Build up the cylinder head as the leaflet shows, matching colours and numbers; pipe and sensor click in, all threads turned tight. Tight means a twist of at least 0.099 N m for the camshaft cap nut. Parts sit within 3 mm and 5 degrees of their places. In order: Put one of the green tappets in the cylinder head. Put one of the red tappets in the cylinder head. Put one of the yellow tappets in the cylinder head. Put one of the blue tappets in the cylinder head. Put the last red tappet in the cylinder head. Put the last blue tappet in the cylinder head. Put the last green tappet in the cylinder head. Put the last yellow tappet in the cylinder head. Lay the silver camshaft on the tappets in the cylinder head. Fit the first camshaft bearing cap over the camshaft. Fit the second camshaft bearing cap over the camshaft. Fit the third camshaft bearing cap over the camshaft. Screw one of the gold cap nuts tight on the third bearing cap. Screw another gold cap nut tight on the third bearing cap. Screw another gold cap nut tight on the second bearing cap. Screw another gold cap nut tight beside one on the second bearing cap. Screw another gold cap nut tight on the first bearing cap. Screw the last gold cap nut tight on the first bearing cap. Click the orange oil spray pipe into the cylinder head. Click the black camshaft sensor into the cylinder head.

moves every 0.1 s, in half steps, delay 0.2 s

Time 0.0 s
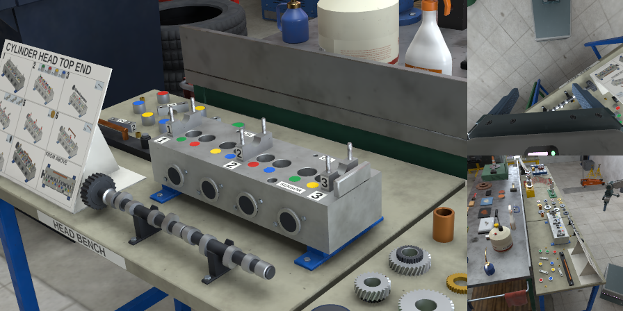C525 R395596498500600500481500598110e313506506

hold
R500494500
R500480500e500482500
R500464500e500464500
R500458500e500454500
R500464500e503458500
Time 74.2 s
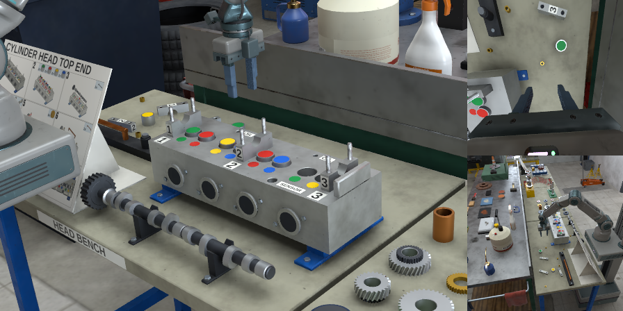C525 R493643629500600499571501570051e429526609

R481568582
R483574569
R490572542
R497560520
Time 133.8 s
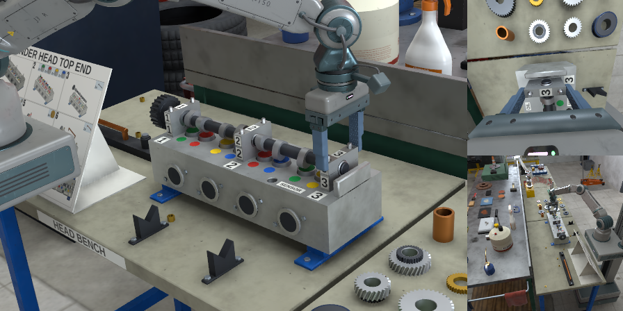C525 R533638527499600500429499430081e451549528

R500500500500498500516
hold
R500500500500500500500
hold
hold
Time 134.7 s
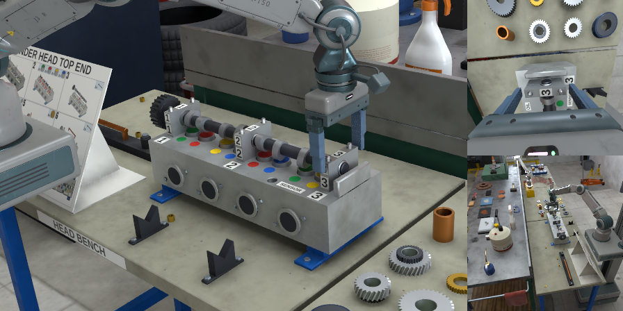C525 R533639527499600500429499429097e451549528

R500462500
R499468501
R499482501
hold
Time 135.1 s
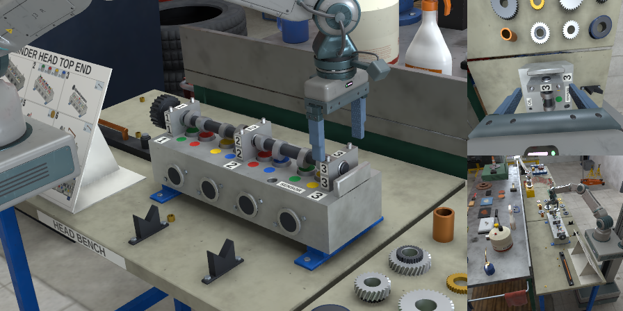C525 R533633527500600500429500429097e450547528

hold
hold
R479486507500510500460
R457472513500520500460
R434472521500528500460
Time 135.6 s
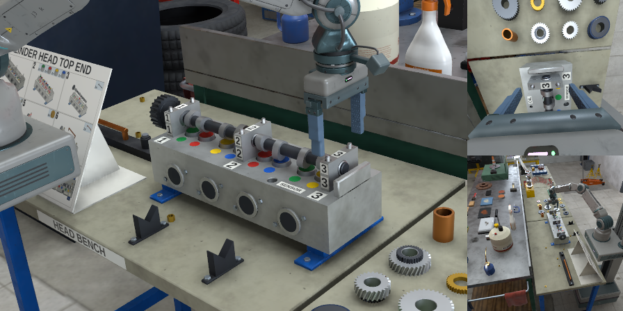C525 R533631527499600500429500429097e449546528

R423486526500534500476
R416500530500536500500
R414506529500538500500
R414512529500538500500
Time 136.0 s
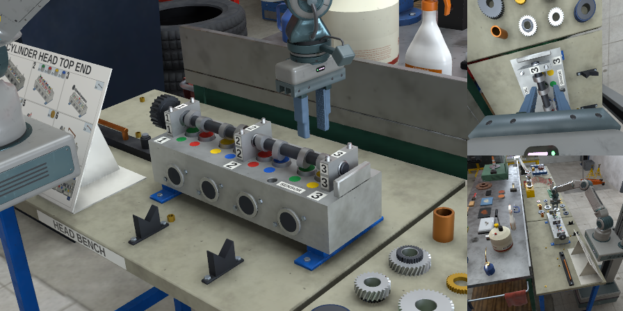C525 R521627531500600500417500444033e440533529

R417516529501538501500
R416518530500538503500
R414522529499538501500
R414526529500536500500
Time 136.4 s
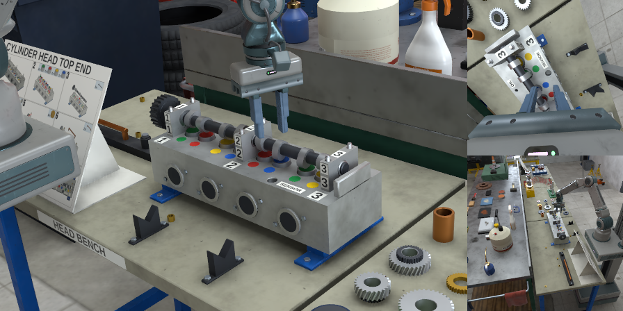C525 R503629538500600500405500469033e430520534

R416530528500536500500
R416536528501538501500
R417540529501538501500
R416548528500538500500
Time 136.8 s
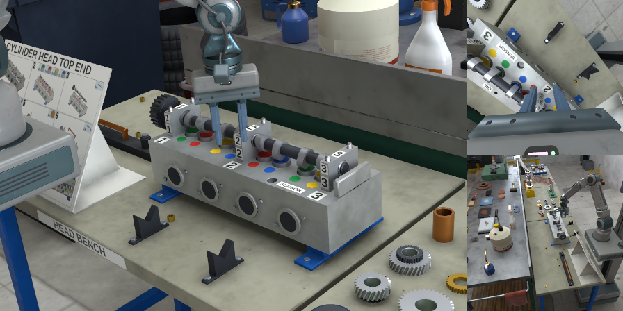C525 R485634544500600499400500496033e423513540

R416554528500536500500
R421564528500534500500
R427574525501532501500
R440586521500526503500
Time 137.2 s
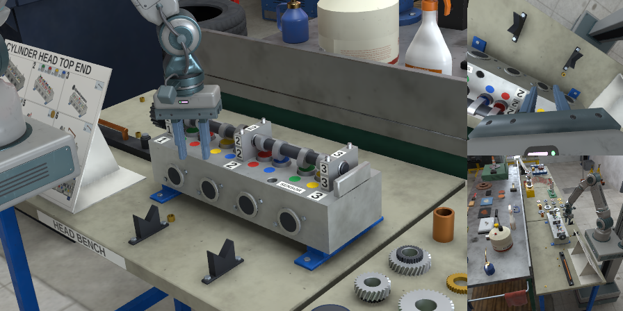C525 R468644550500600500403500523033e422510546

R457592516499520501500
R476584509500512500500
R490564504
R497536500
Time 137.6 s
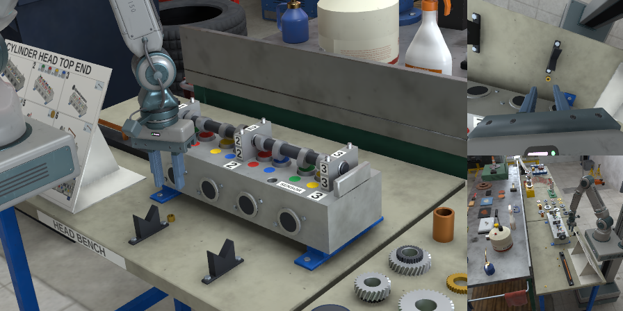C525 R455661555499600499409500542033e434517554

R500512500
hold
hold
hold
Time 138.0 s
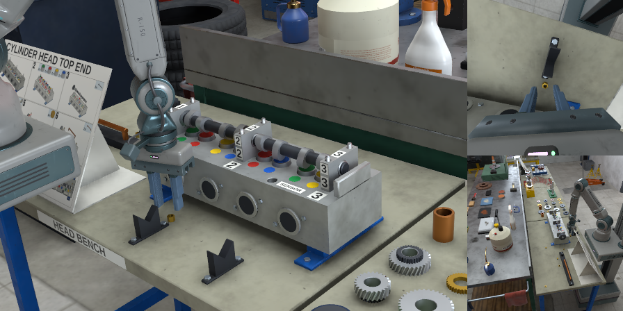C525 R454670556499600500410500543033e441524556

R501516501500496500500
R500530503500492500500
R501534501500492500500
R500526500
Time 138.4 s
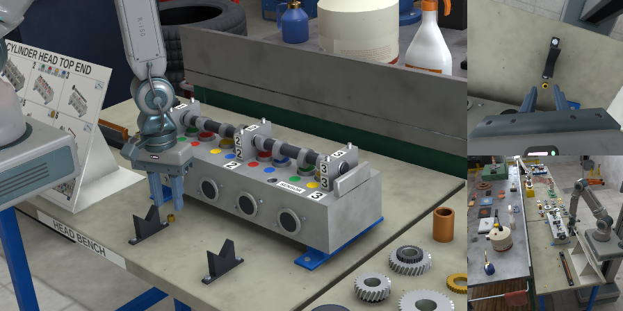C525 R454671556500600500410500543033e442525556

R499516499
hold
hold
hold
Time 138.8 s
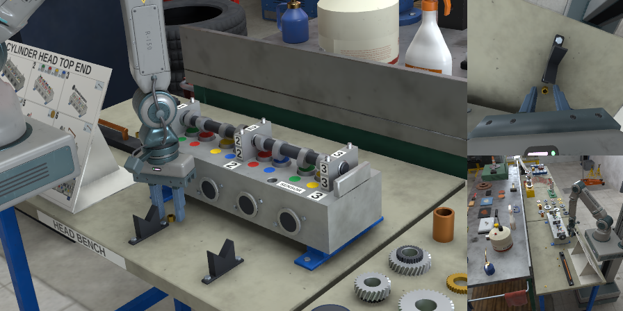C525 R454676556499600500408500539033e447530558

hold
hold
hold
R500500503
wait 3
R500500500500500500476
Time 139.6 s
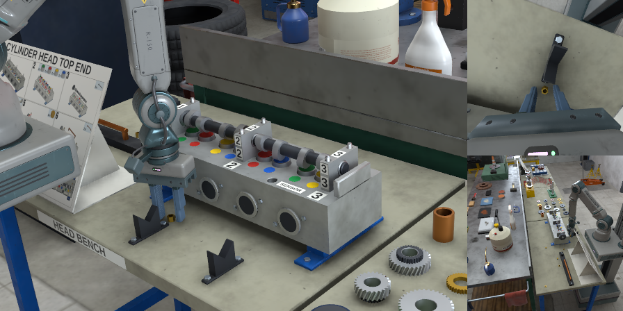C525 R454677556500600500408500539033e447530558

hold
hold
hold
hold
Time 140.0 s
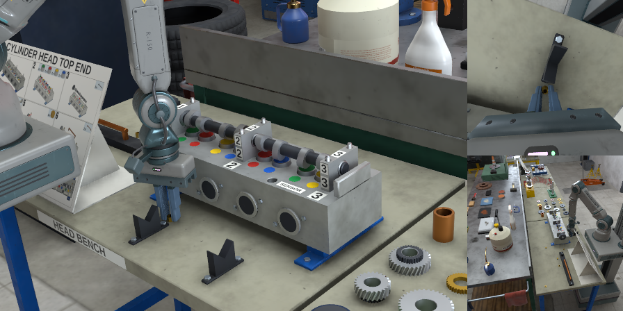C525 R454677556500600500408500539012e447530558

R500500500500500500495
R500500500500500500504
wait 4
R503470497500498500500
R509438495500494500500
R524412488500482500500
R539406483500472500500
R556410475499462501500
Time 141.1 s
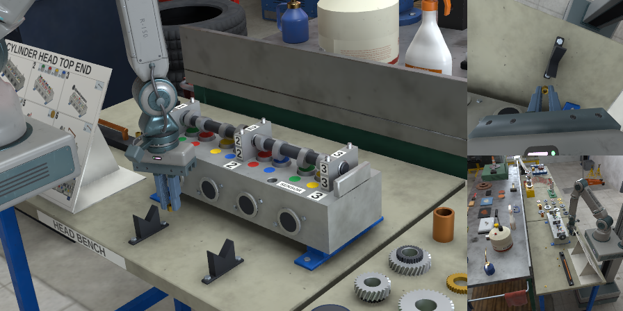C525 R455669555500600500407500536012e442525556

R566418471499454501500
R576426467500446500500
R582432464501442499500
R583440463500440500500
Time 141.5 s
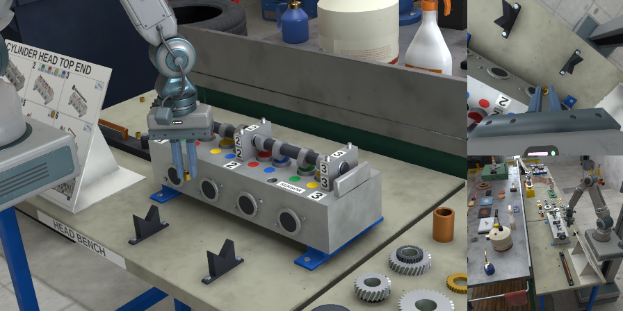C525 R467650550499600499400499507012e428514545

R587446461500438500500
R592450463500436500500
R592454460500434500500
R593460459500432500500
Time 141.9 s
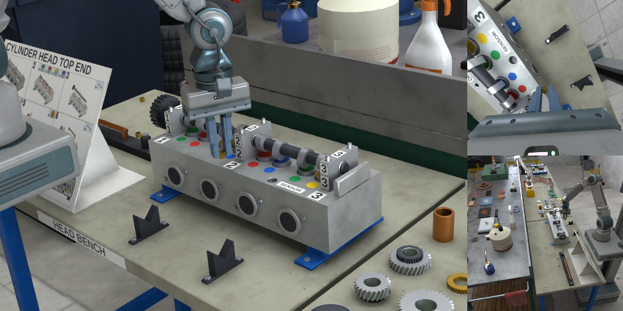C525 R483639543499600499405499469012e424516534

R596464459500432500500
R599470459501430499500
R597476457501430499500
R599484456499430499500
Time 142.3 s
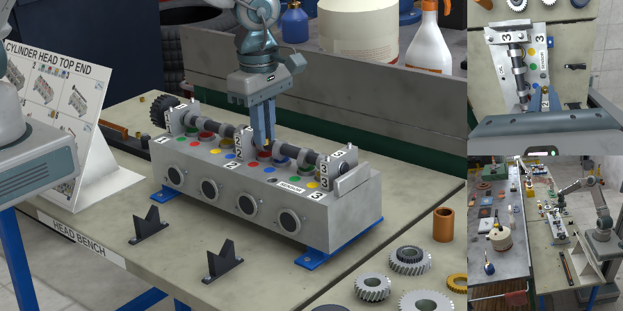C525 R502630534499600499430499428012e429524525

R594496460499434499500
R570516469500450500500
R541530483500470500500
R517522492499486499500
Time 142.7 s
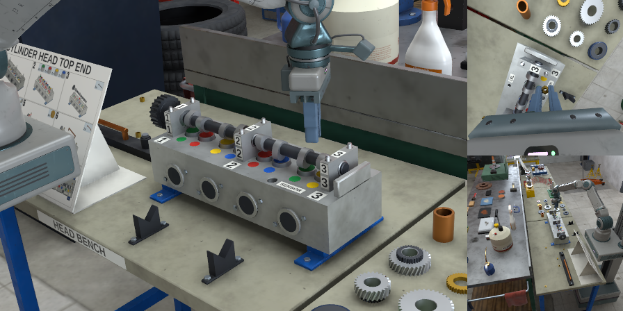C525 R524627523499600500478500402012e440539520

hold
R500500500
hold
hold
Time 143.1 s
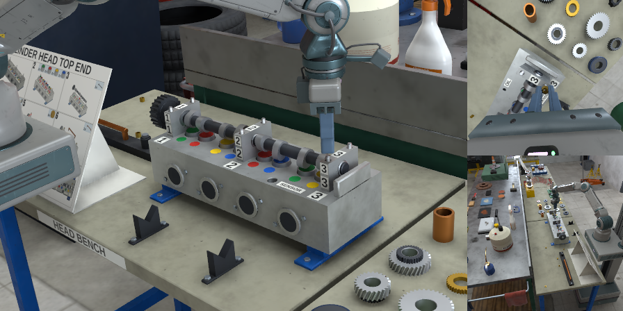C525 R528631522499600499487499401012e444546519

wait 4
R499502501
R499506501501498499500
R497510500
R497512500
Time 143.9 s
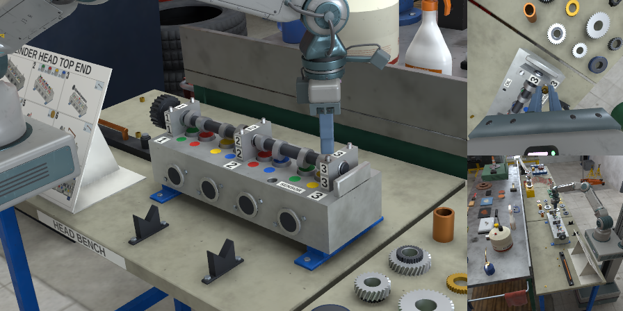C525 R528631522499600500487499401012e444546519

R499510501
R501508501
R500504500
hold
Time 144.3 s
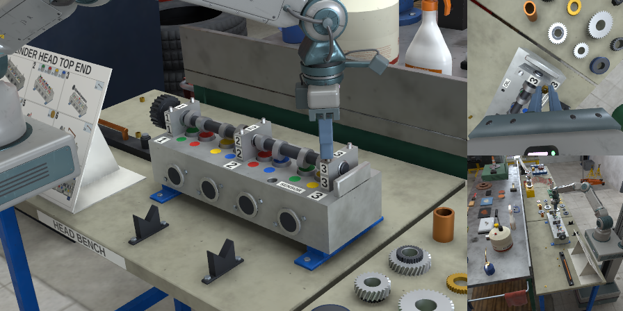C525 R527634522500600500488500401012e444546518

hold
R501502501501548501500e501500504
R500502503501594501500
R501502501500614500500
R501502501500616500500
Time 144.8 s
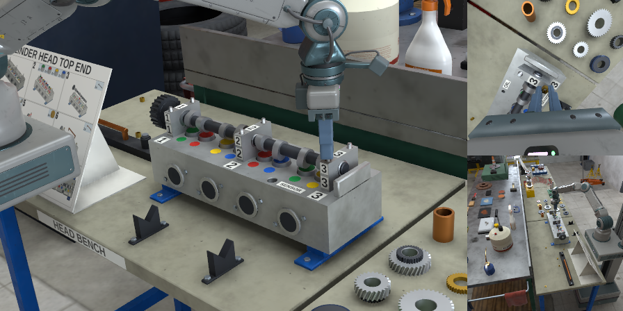C525 R527634522500600500476500403012e444547519

R501502501500616500500
R501502501499616501500
R501502501500616500500
R501502501500616500500e505492523
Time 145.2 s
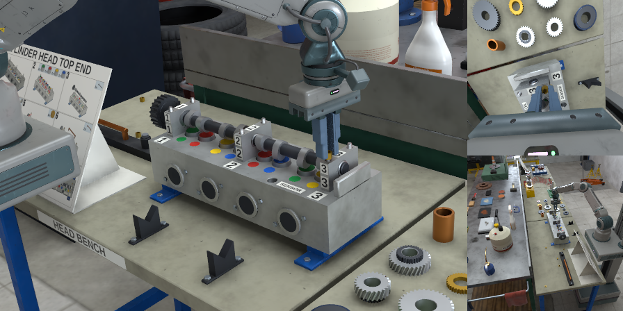C525 R527634522500600500412500452012e445543524

R503502500500616500500
R501502499500616500500
R501500499500616500500
R501500499500614500500
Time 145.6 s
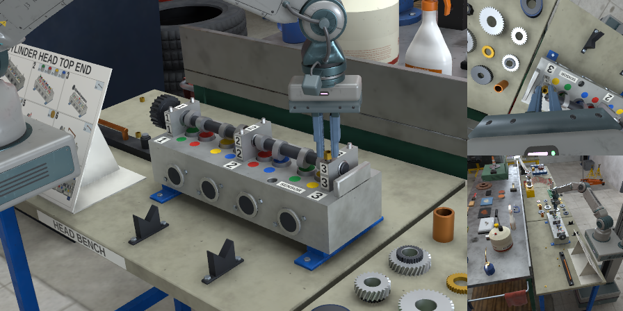C525 R528634522500600500406500533012e447541530

R500500500500614500500
R500500500500616500500
R500500500500616500500
R500500500500616500500
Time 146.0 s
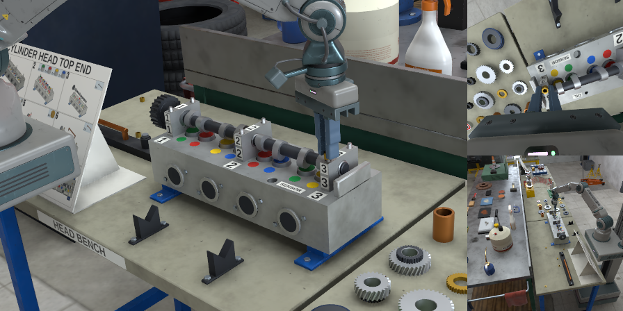C525 R528634521500600499461500592012e448540536

R500500500500616500500e508500523
R500500500500616500500
R499500499500616500500
R499500499500614500500
